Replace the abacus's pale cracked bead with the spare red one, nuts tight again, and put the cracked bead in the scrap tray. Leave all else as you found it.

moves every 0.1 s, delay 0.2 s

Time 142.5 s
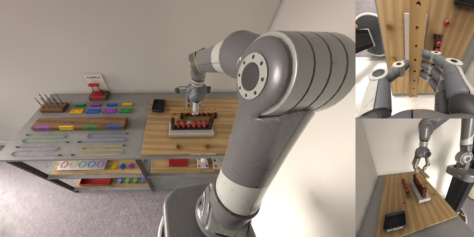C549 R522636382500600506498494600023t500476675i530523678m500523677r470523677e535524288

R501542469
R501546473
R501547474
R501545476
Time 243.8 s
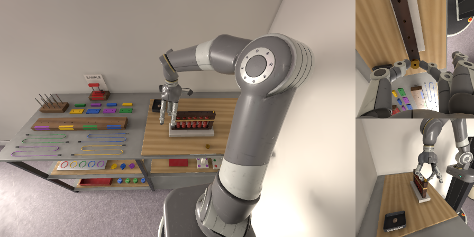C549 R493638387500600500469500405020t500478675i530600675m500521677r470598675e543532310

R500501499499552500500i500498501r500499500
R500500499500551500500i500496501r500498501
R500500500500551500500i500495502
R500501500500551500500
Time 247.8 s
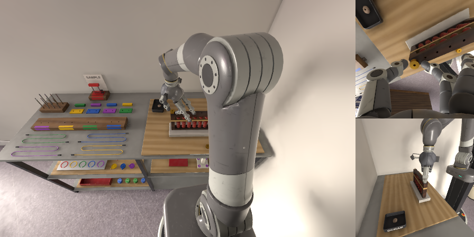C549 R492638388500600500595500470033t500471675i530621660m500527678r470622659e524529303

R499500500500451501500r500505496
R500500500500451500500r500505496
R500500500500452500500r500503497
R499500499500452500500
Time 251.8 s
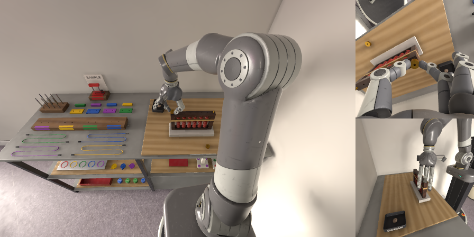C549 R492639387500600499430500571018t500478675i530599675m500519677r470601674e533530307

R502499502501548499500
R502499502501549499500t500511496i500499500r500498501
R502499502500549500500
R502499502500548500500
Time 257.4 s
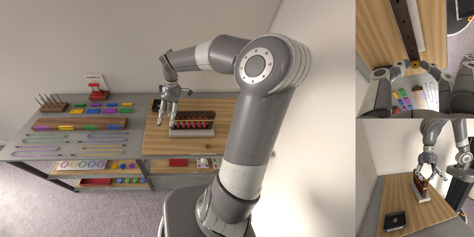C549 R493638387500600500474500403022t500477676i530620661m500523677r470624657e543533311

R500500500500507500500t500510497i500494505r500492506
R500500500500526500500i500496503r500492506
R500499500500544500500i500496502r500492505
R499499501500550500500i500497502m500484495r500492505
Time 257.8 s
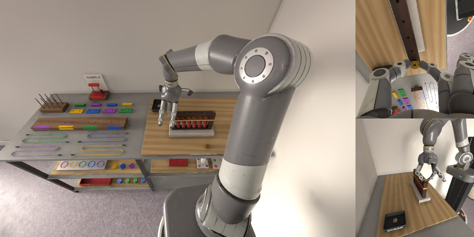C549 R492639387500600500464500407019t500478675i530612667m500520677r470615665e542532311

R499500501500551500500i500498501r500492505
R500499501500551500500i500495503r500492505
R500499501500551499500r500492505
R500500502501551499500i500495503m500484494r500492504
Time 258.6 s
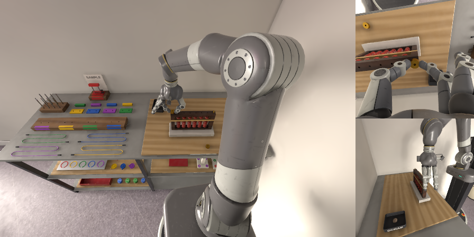C549 R492638387500600500406500535018t500478675i530603673m500520677r470597676e534530307

R501500502500549500500i500500499
R501500502500549500500
R501499502500549499500e497499499
R502499502500548499500i500496502m500486495
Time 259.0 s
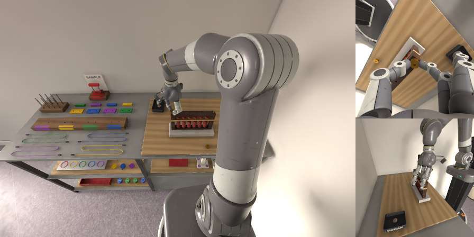C549 R492638388500600499456500590018t500477675i530601674m500519677r470594676e531530306

R502500502501548500500i500494503
R502499501501549500500
R502499501500549500500
R502500501500548500500
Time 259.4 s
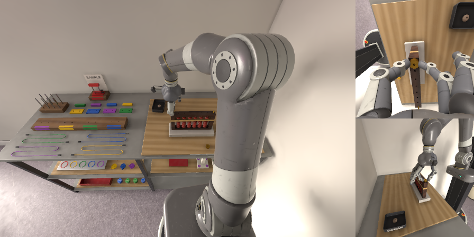C549 R492639388500600500530500595018t500477676i530598675m500519677r470594676e529530305

R502499501500549500500
R502499501500549499500
R502500501500548499500
R502499500501549500500
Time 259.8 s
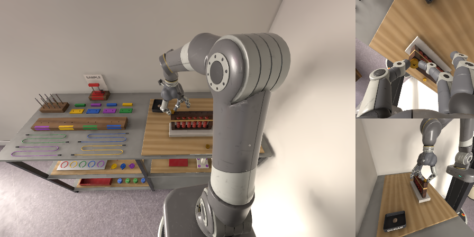C549 R492639388500600499587501549018t500477676i530596676m500519677r470594676e526529304

R502499500501549500500
R502500501500548500500
R501500501500548500500
R501499500500549499500
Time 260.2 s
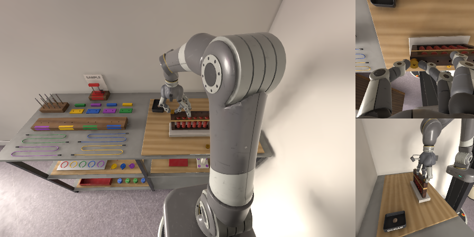C549 R493639388500600500597500476018t500477676i530596676m500519677r470594676e524529303

R501499500500549499500t500509497i500499500m500490496
R501500501500549500500t500503499m500496499e498500499
R501499500500547500500t500499500i500501500m500501500
R501499500500532500500t500497500i500501500m500501500
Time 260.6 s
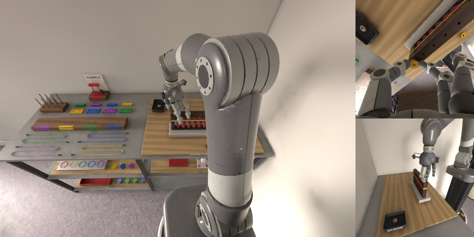C549 R493639387500600500545500411019t500477675i530595676m500520678r470594676e522529302

R500500500500512500500t500496500m500502499
Rt500495500m500503499
R500500500500498500500i500514492m500506500r500514493
R500500500500482500500i500520488r500520489
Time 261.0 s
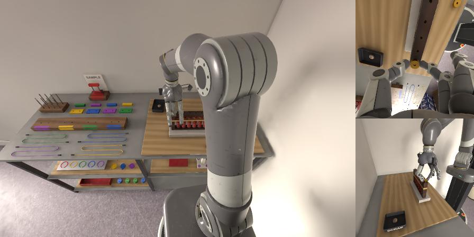C549 R493638387500600500518500402025t500474675i530596676m500523677r470594676e521529302

R500500500500463500500t500498500i500522486r500522486
R500500500500453500500i500516489m500501500r500516489
R500500500500451500500i500510492r500512491
R500500500500451500500r500508494
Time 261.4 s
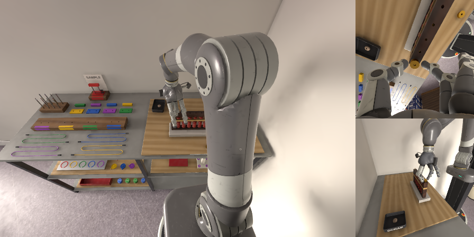C549 R493638387500600500553500415033t500471676i530617664m500527678r470614665e522529302

R501500501500452500500i500503497
R501500501500452500500i500503497
R500500500500452500500i500504497
R499500500500451500500i500504496
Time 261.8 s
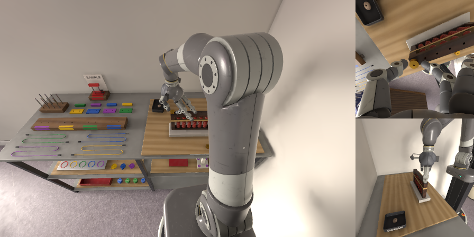C549 R493638388500600500599500485033t500470676i530622660m500527678r470624657e524529303

R500500500500451500500i500503497
R500500501499452500500i500501499
R499500500499452500500e509501505
R499500500500452501500
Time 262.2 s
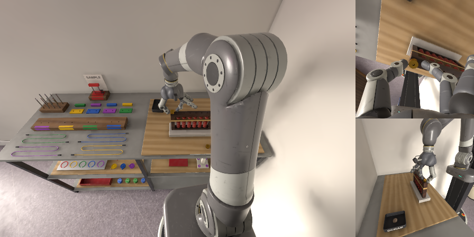C549 R493638388500600500587499549033t500470676i530625657m500527678r470624657e526529304

R500500500500452501500
R500500500500451500500
R500500500500451500500
R500500499500452500500
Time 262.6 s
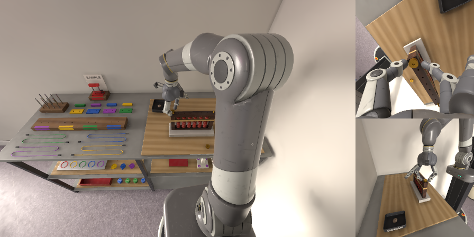C549 R492639388500600500521500598033t500470676i530625657m500527678r470624657e529530306

R500500499500452500500
R499500500500452500500
R500500500500451500500
R501500499500451500500
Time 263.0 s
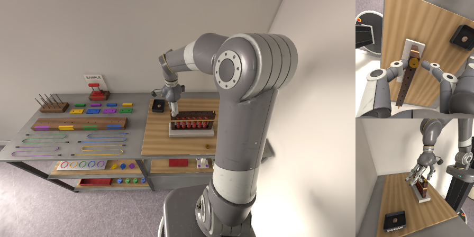C549 R492639388500600500456500590033t500470676i530625657m500527678r470624657e532530307

R500500499499452500500
R500500499499451500500
R500500500500450500500
R501500499500450500500
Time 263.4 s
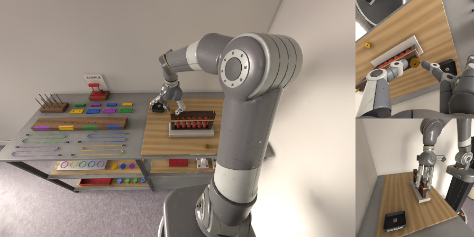C549 R492639388500600500406500535033t500470676i530625657m500527678r470624657e535531308

R501500499500449500500e511503504
R500500500500449500500t500504500m500496500
R501500501500449500500
R500500500500449500500t500504500
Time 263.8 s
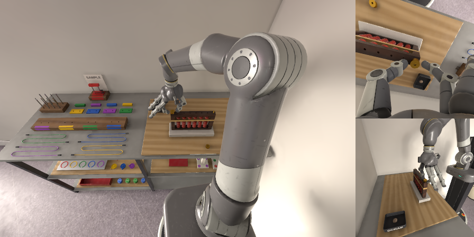C549 R492639387500600500409500458033t500470676i530625657m500527678r470624657e539531309

R500500500500450500500t500504500m500496500
R501500500500460500500t500504500m500496500
R500500500500480500500t500504500m500496500
R500500500500495500500t500501500i500499501m500498499
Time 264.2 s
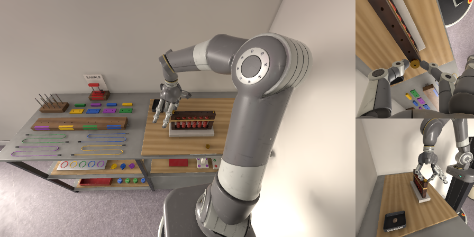C549 R493639387500600500464500407024t500475675i530625657m500523678r470624657e543532311

Rt500504498i500495504m500492497r500498502
Rt500508497i500493506m500486495r500494505
R500500500500510500500t500509496i500493506m500484494r500491508
R500499500500531500500t500510497i500492506m500483494r500491507
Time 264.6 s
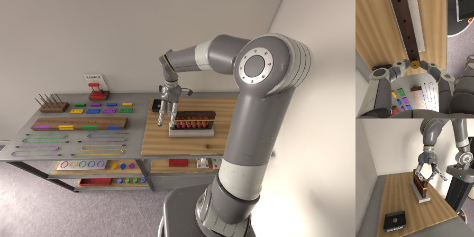C549 R493639387500600500474500403021t500477675i530622659m500522678r470624658e543533311

R500499500500546500500i500492506r500492506
R499499500500551500500i500492506r500492506
R499499501500551500500i500492505r500492505
R499499501500551500500i500492505r500493505
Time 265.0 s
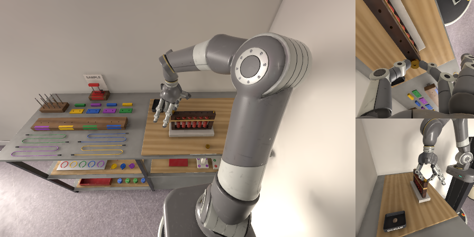C549 R492639387500600500430500429019t500478675i530613666m500521677r470613666e539531309

R500499501500551500500i500492505r500496502
R500499501500551500500i500492505r500496502
R500499502500550500500r500499500
R500499502500550500500i500497502r500496502e496499499
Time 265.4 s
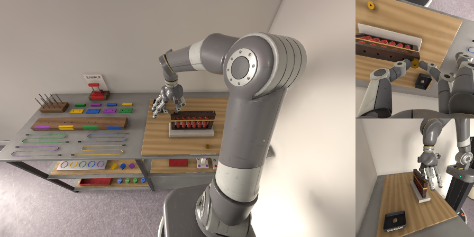C549 R492639387500600499401500510018t500478675i530603673m500520677r470605672e535530308

R500500502501549499500i500499500r500495502
R501500502501549499500
R501499502500549500500r500495502
R501500502500548500500i500498501m500486495r500495502
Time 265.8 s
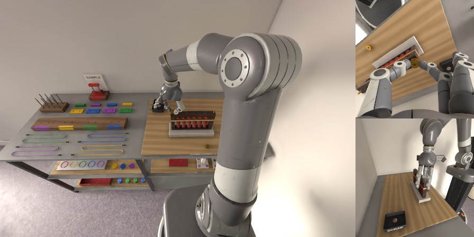C549 R492639388500600500429500570018t500477675i530599675m500519677r470601674e532530307

R501500502500548500500
R501500501500549500500
R501500501501549500500
R502500501501548500500
